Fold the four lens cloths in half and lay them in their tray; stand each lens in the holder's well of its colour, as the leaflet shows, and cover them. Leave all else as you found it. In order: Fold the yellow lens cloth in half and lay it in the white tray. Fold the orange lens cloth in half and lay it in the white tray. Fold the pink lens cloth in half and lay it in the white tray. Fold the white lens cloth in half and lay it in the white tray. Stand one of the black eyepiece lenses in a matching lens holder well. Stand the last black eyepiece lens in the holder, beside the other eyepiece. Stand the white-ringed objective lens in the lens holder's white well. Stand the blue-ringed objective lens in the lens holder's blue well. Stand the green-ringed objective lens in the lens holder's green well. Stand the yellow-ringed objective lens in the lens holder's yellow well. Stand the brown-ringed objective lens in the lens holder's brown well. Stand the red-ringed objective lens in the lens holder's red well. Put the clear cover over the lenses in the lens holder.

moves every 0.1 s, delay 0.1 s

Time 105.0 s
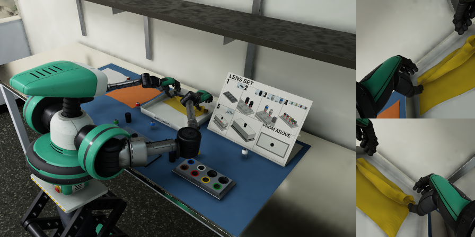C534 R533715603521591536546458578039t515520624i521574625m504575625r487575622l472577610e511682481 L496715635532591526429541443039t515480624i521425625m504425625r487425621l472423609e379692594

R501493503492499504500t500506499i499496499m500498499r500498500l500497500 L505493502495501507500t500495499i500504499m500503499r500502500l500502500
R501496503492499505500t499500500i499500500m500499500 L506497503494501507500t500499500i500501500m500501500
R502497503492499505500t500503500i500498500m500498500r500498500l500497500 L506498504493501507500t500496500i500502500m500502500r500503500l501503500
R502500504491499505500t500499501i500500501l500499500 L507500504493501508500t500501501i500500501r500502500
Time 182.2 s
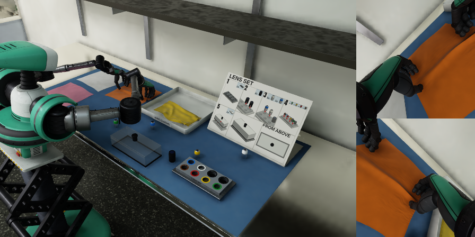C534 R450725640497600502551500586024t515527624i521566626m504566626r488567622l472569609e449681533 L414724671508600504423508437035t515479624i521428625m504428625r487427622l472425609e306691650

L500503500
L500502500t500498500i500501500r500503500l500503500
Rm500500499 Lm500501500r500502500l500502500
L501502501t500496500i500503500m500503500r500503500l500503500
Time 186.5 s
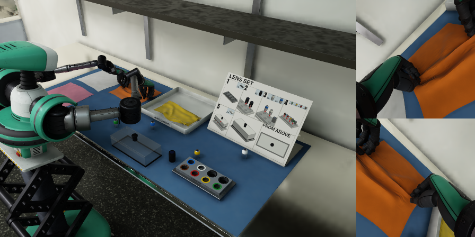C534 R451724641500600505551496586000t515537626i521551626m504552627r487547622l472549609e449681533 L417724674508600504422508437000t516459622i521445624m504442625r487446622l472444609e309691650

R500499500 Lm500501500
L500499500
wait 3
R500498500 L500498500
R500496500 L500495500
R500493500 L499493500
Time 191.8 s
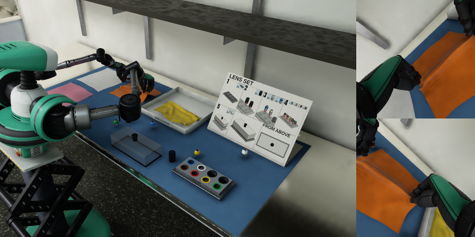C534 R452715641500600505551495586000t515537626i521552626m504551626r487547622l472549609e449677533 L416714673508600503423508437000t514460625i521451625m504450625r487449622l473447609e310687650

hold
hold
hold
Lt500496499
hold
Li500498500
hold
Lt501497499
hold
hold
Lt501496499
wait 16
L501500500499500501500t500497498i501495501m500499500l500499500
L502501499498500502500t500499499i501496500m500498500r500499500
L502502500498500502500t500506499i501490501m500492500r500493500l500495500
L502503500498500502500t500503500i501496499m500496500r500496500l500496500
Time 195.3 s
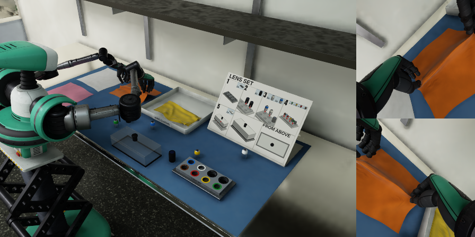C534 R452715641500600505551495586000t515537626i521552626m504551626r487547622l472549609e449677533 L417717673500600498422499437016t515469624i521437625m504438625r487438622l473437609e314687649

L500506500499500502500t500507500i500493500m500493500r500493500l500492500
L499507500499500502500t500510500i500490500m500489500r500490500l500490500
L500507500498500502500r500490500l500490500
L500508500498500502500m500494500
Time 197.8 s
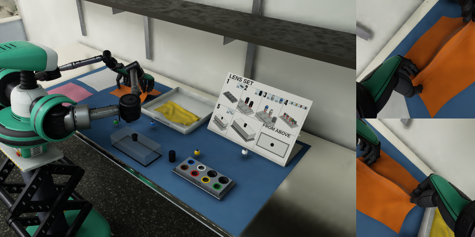C534 R452715641500600505551495586000t515537626i521552626m504551626r487547622l472549609e449677533 L415723671485598485424479438037t515480624i521427625m504427626r487427622l472425609e320687647

L503498502492500509500t500499500m500502500r500502500l500502500
L503498502493500509500t500498500i500501500r500504500l500505500
L503499502495500507500t500495500i500503500m500503500r500504500l500504500
Lt500497500i500503500r500501500l500501500
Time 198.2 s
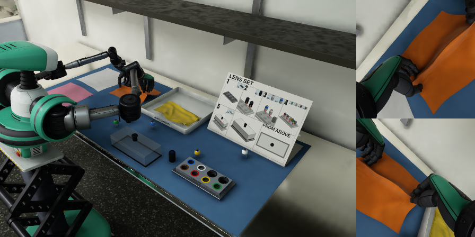C534 R452715641500600505551495586000t515537626i521552626m504551626r487547622l472549609e449677533 L416722672475594477427466441030t515475624i521430625m504430625r487432622l472431609e329683644

L502500502t500498500i500502500r500503500l500503500
L502500502500500500500i500501500m500502500r500501500l500501500
L502501502t500497500i500504500m500505500r500504500l500504500
L502501501m500505500
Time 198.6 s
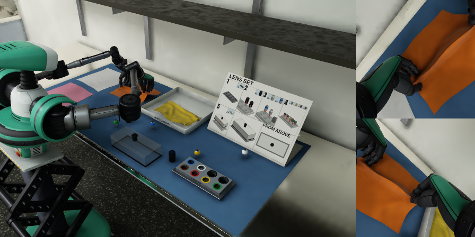C534 R452714641500600505551495586000t515537626i521552626m504551626r487547622l472549609e449677533 L417722672475594477427466441024t515473624i521433625m504434625r487435622l472433609e331683643

L502501502t500497500i500504500m500505500r500504500l500504500
L502500502t500497500i500504500
L502500502t500497500i500504500m500502500
L501500500t500501500i499500500r500502500l500502500
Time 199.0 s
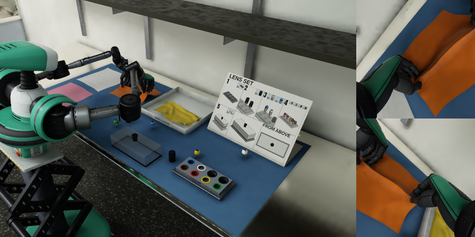C534 R452715641500600505551495586000t515537626i521552626m504551626r487547622l472549609e449677533 L418723673475594477427466441016t515469624i521438625m504438625r487438622l472436609e333682642

Lt500496499i500502499m500502499r500505500l500505500
Lt500499500i500501500m500501500r500499500l501500500
Li500501500r500502500l501502500
Lt500496499i500502500m500501500r500503500l500502500
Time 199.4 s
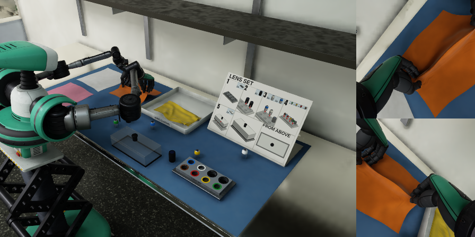C534 R452715641500600505551495586000t515537626i521552626m504551626r487547622l472549609e449677533 L418723673475594477427466441014t515468624i521439625m504439625r487440622l473438609e333683642

Lt500497500i500503500m500505500r500506500l500506500
Lt500497501i500504501r500506500l500506500
Li500503500m500505500r500506500l500506500
Lt500497501i500505500m500505500r500506500l500506500
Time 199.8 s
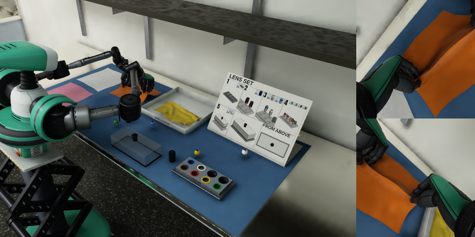C534 R452715641500600505551495586000t515537626i521552626m504551626r487547622l472549609e449677533 L418723673475594477427466441007t515465624i521442626m504444625r487447622l472445610e333683642

Lt500495500i500506500m500505500r500506500l500506500
Lt500494500m500505500
Lt500494500i500506500m500505500
Lt500493500i500507499m500505500
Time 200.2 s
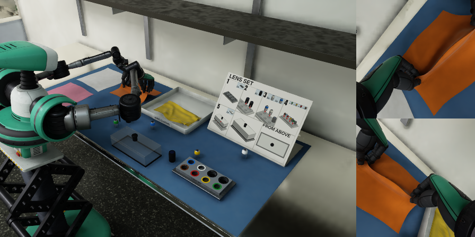C534 R452714641500600505551495586000t515537626i521552626m504551626r487547622l472549609e449677533 L418723673475594477427466441000t515462626i521447626m504450626r487453622l472451610e333683642

L500500500t500492499
Lt500492497m500503498
Lt501487495i499507497m501504497
Lt501486495i499509497
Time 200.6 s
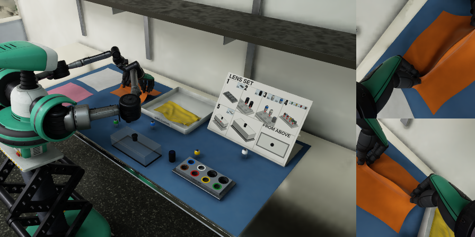C534 R452715641500600505551495586000t515537626i521552626m504551626r487547622l472549609e449677533 L418723673475594477427466441000t515462626i522449626m504451626r487453622l472451610e333682642

hold
hold
hold
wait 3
R500498500 L499497500501500499500
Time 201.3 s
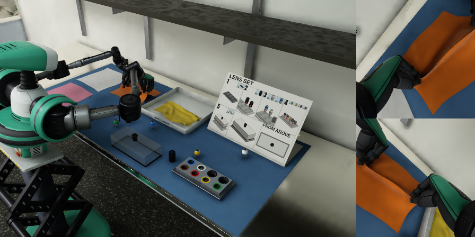C534 R452715641500600505551495586000t515537626i521552626m504551626r487547622l472549609e449677533 L418723673475594477427466441000t515462626i522449626m504451626r487453622l472451610e333682642

L499494500502500498500
R500496500 L499490500503500497500
R500495500 L499488499503500496500
R500493500 L499486499503500495500
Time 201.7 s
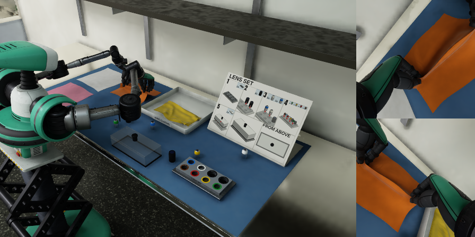C534 R452713642500600505551495586000t515537626i521552626m504551626r487547622l472549609e449676533 L418719673479596481426472440000t515462626i522449626m504451626r487453622l472451610e330682644

R499493500 L498485499504500495500e487496507
R499491500 L498483500504500494500e486495507
R500489500 L498481500505500493500
R500487500 L498480499505500493500
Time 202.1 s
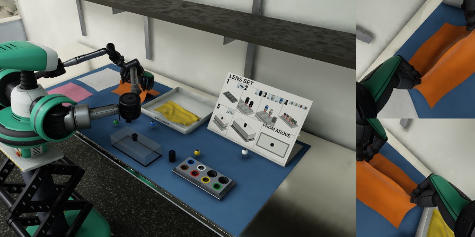C534 R452710642500600505551495586000t515537626i521552626m504551626r487547622l472549609e449675534 L418713673486598486424480438000t515462626i522449626m504451626r487453622l472451610e324681647

R500487500 L498479499505500493500
R500484500501500500500 L498477499506500493500
R501481500501500499500 L498476499506500492500
R501478500502500498500 L498475499507500492500
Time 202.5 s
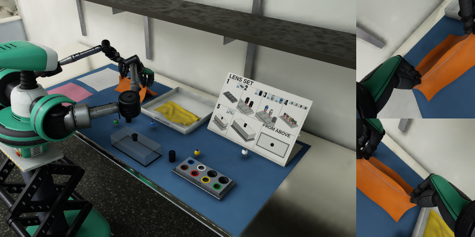C534 R452703642501600506551494586000t515537626i521552626m504551626r487547622l472549609e448673534 L417704673498600495422495437000t515462626i522449626m504451626r487453622l472451610e319680649

R500477500502500498500 L497476499507500492500
R500477500503500499500 L498477499506500492500
R500478500503500499500 L499478499505500493500
R501481500503500498500 L500479500505500494500
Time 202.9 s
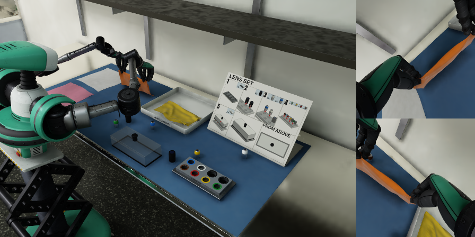C534 R452695642502599510551490585000t515537626i521552626m504551626r487547622l472549609e448670534 L417696673507600502422507437000t515462626i522450626m504451626r487453622l472451610e314679650

R501482501503500498500 L500481501504500495500
R502483501504500498500 L500483501504500495500e495493502
R502484502504500498500 L501484502503500496500
R502486502503500498500 L501486502503500496500
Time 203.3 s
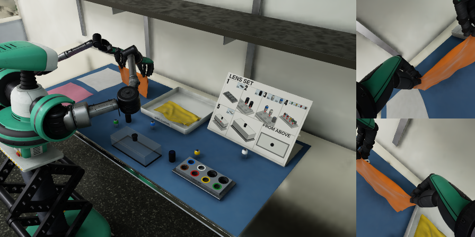C534 R453688643505599515551485585000t515537626i521552626m504551626r487547622l472549609e448668533 L418689674514599508423516438000t515462626i522450626m504451626r487453622l472451610e312677651

R502487502503500498500 L502487502502500497500
R501490501503500498500 L501490502502500498500
R501492501 L501492501502500498500
R501496500501500499500 L500495500
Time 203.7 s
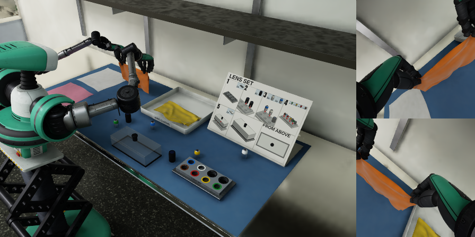C534 R454684644508598518550480584000t515537626i521552626m504551626r487547622l472549609e448666533 L418684675517598511424520439000t515462626i522450626m504451626r487453622l472451610e312676651

L500498500
R500500500
hold
hold
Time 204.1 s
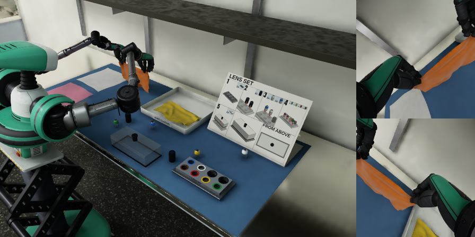C534 R454684644508598519550480584000t515537626i521552626m504551626r487547622l472549609e448666533 L418684675518598511424521439000t515462626i522450626m504451626r487453622l472451610e312676651

hold
hold
hold
hold
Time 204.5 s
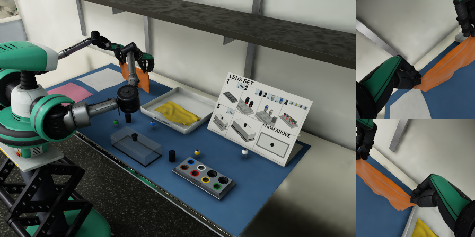C534 R454684644508598519550480584000t515537626i521552626m504551626r487547622l472549609e448666533 L418684675518598511424521439000t515462626i522450626m504451626r487453622l472451610e312676651

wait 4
B500499500
B500493500
B500484500
B500473500
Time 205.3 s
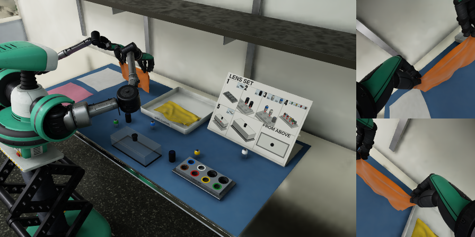C534 R455684643508598518550480584000t515537626i521552626m504551626r487547622l472549609e450666531 L420684674518598511424521438000t515462626i522450626m504451626r487453622l472451610e314676649

B500463500
B501454500
B501447500
B501441499
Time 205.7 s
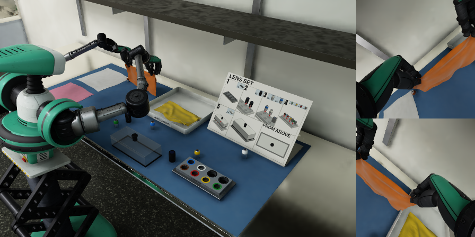C534 R471684629508598518550480584000t515537626i521552626m504551626r487547622l472549609e464666520 L436684660518598511424521439000t515462626i522450626m504451626r487453622l472451610e327676638

B500437499
B500433499
B500431500
B501431500
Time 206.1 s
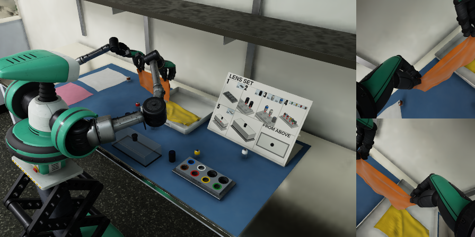C534 R489684614508598519550480584000t515537626i521552626m504551626r487547622l472549609e484666503 L454684644518598511424521439000t515462626i522450626m504451626r487453622l472451610e348676621

B501434500
B501437499
B501442500
B501448500
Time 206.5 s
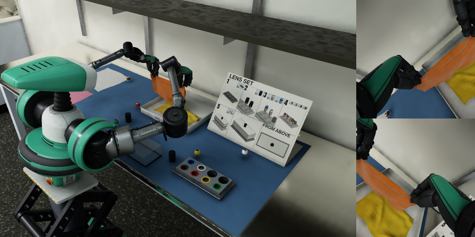C534 R511684595508598519550480584000t515537626i521552626m504551626r487547622l472549609e503666486 L476684626518598511424521439000t515462626i522450626m504451626r487453622l472451610e367676604

B500456500
B500465499
B500474500
B500484500
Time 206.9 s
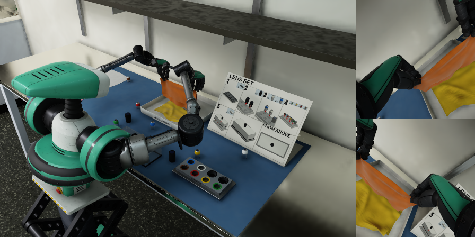C534 R521684587508598519550480584000t515537626i521552626m504551626r487547622l472549609e514666476 L486684618518598511424521439000t515462626i522450626m504451626r487453622l472451610e379676594

hold
hold
hold
hold
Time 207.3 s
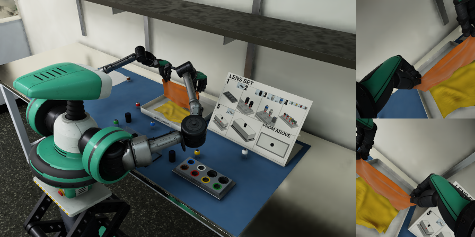C534 R521684586508598518550480584000t515537626i521552626m504551626r487547622l472549609e516666475 L486684617518598511424521439000t515462626i522450626m504451626r487453622l472451610e380676593

hold
hold
hold
hold
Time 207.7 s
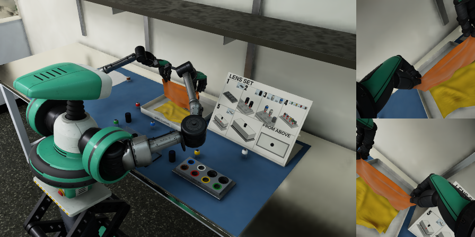C534 R522684586508598519550480584000t515537626i521552626m504551626r487547622l472549609e516666475 L487684617518598511424521439000t515462626i522450626m504451626r487453622l472451610e380676593

L500500501
R502500503501500499500 L502500503501500499500
R506500507502500499500 L505500506
R509500511503500499500 L508500510502500498500
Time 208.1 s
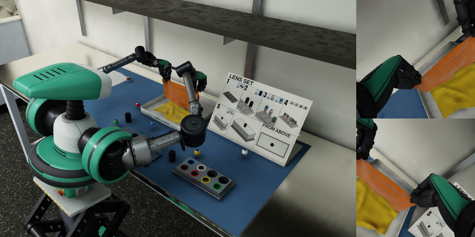C534 R523684588509598520550478584000t515537626i521552626m504551626r487547622l472549609e515667476 L488684619519597512424522439000t515462626i522450626m504451626r487453622l472451610e380676593

R510500513504500498500 L511500513502500497500
R512501515504500497500 L512501516503500496500
R513502516505500497500 L513502517503499496500
R514502517505500497500 L514503518504499495500
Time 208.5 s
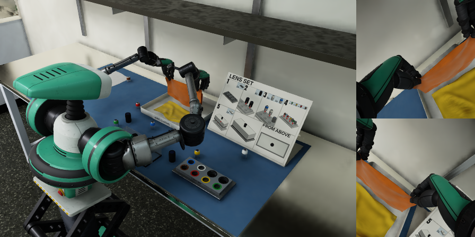C534 R528684594512596525549473583000t515537626i521552626m504551626r487547622l472549609e514668479 L492684624523596515425528440000t515462626i522450626m504451626r487453622l472451610e383677592

R515503518506500496500 L515504518504500495500
R516503519506500496500 L515504518505500495500
R516504519506500496500 L515504519505500495500
R516505518506500497500 L516505518504500494500
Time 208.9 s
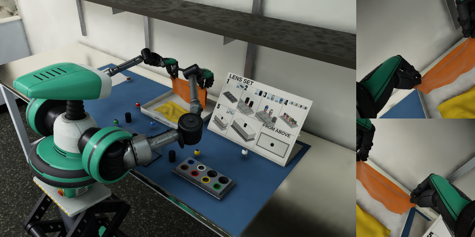C534 R535686602517593533547463580000t515537626i521552626m504551626r487547622l472549609e512669483 L500686633530593522427537442000t515462626i522450626m504451626r487453622l472451610e388679591

R515506517506500497500 L515506518504500494500
R515508516506501497500 L514508516504499495500
R514509515506501496500 L513509516504499495500
R512509514506500497500 L512509514504500495500
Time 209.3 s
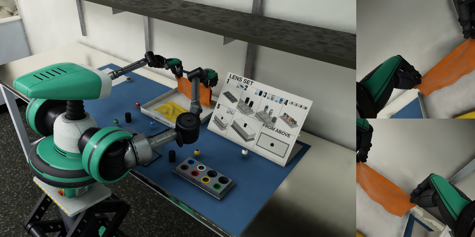C534 R540689608520590539546456577000t515537626i521552626m504551626r487547622l472549609e510672488 L505689639536590525430544443000t515462626i522450626m504451626r487453622l472451610e392681589

R510508512505500497500 L510508513504500496500
R509507509504500498500 L508507509503500497500
R507505507503500498500 L506506507502500497500
R504502504 L504504504
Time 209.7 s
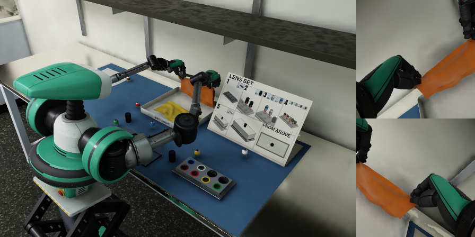C534 R544692613523587544545451575000t515537626i521552626m504551626r487547622l472549609e508674490 L509692644540587529432549445000t515462626i522450626m504451626r487453622l472451610e395682588

hold
hold
hold
hold
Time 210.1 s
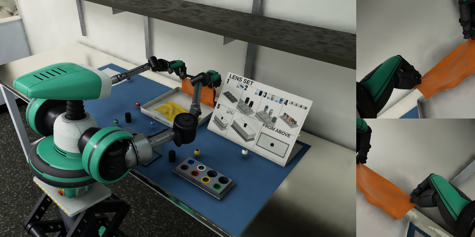C534 R544692613523587544544450575000t515537626i521552626m504551626r487547622l472549609e508674491 L509692644540587529433550445000t515462626i522450626m504451626r487453622l472451610e395683588

hold
L499499500
hold
hold
hold
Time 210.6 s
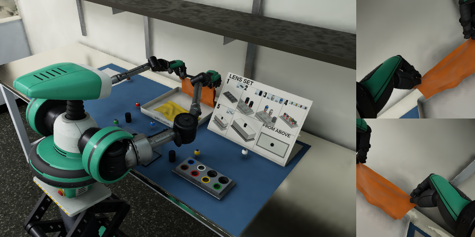C534 R544692613523587544544450575000t515537626i521552626m504551626r487547622l472549609e508674491 L509692644540587529433550445000t515462626i522450626m504451626r487453622l472451610e395683588

hold
L500499500
hold
hold
R499502499 L499502498e497498502
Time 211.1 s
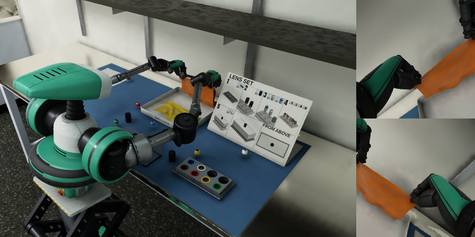C534 R544692613523587544544450575000t515537626i521552626m504551626r487547622l472549609e508674491 L509692644540587529433550445000t515462626i522450626m504451626r487453622l472451610e395682588

R498505498 L498505497
R497508496 L496507496
R496508495 L496509495
R495509494 L494508494
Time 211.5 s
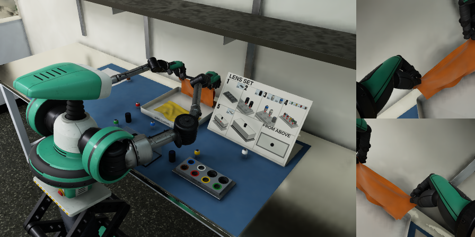C534 R544695612523587544544450574000t515537626i521552626m504551626r487547622l472549609e509676489 L508695643541587529433550445000t515462626i522450626m504451626r487453622l472451610e392684589

R493509493 L494508493
R493509491 L492508492
R492509490 L492509491
R492510490 L491510490
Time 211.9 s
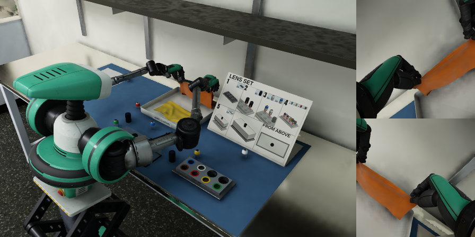C534 R541698609523587544544450574000t515537626i521552626m504551626r487547622l472549609e512678485 L506698640541587529433550445000t515462626i522450626m504451626r487453622l472451610e388687590

R491511490 L491511490
R492512490499500501500 L491511490500500501500
R492512491498500501500 L492512491499500502500
R493511492498500501500 L493510492
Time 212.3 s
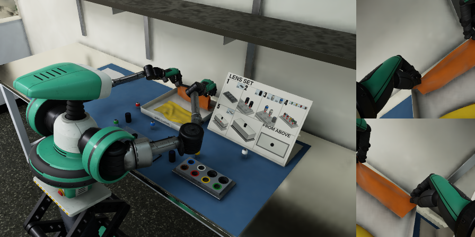C534 R538703605523587544545451575000t515537626i521552626m504551626r487547622l472549609e514681481 L502702636540587529432549445000t515462626i522450626m504451626r487453622l472451610e383690591

R494509493498500501500 L494509493498500502500
R496505495
hold
hold
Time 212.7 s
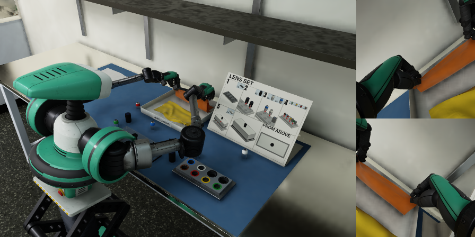C534 R536706603522588542545453576000t515537626i521552626m504551626r487547622l472549609e515681479 L500705634538588527431547444000t515462626i522450626m504451626r487453622l472451610e382691591

hold
hold
hold
hold
R497504497 L497503497
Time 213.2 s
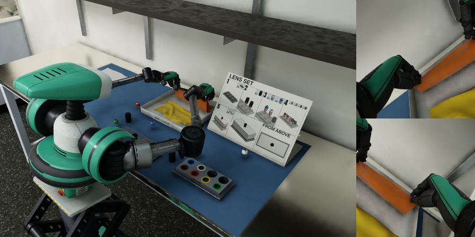C534 R536706603522588542545453576000t515537626i521552626m504551626r487547622l472549609e515681479 L500705634538588527431547444000t515462626i522450626m504451626r487453622l472451610e382691591

R495509494 L494506494
R493514491 L492510491
R492514490 L492512490
R492515490499500501500 L492514490500500501500
